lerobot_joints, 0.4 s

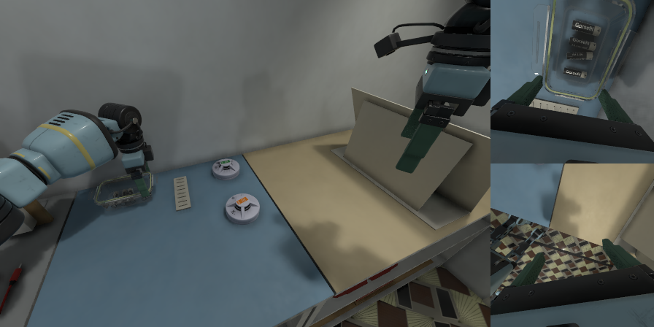R joints 146 47 -89 96 -68 109 -2, 483 -263 302, -2 0 -100, 82 -58 -1, 110. L joints 111 29 -75 50 -103 94 -50, 671 315 53, -1 1 -100, 94 35 -1, 105. Torso joints 376. Base. Camera 212 0 472, 79 0 -61, 0 -100 0
{"right_j1.pos": 146.4, "right_j2.pos": 47.1, "right_j3.pos": -88.5, "right_j4.pos": 96.2, "right_j5.pos": -67.7, "right_j6.pos": 109.3, "right_j7.pos": -1.5, "right_grip.pos": 100, "left_j1.pos": 111.0, "left_j2.pos": 28.9, "left_j3.pos": -75.4, "left_j4.pos": 49.6, "left_j5.pos": -102.6, "left_j6.pos": 93.9, "left_j7.pos": -49.9, "left_grip.pos": 96, "t1.pos": 376.3, "forward.pos": 0.0, "left.pos": 0.0, "turn_left.pos": 0.0}

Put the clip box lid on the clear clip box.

{"right_j1.pos": 146.4, "right_j2.pos": 47.0, "right_j3.pos": -88.5, "right_j4.pos": 96.1, "right_j5.pos": -67.7, "right_j6.pos": 109.3, "right_j7.pos": -1.5, "right_grip.pos": 100, "left_j1.pos": 108.6, "left_j2.pos": 34.5, "left_j3.pos": -74.8, "left_j4.pos": 66.6, "left_j5.pos": -101.7, "left_j6.pos": 95.3, "left_j7.pos": -38.8, "left_grip.pos": 87, "t1.pos": 376.2, "forward.pos": -0.1, "left.pos": -0.1, "turn_left.pos": 0.0}
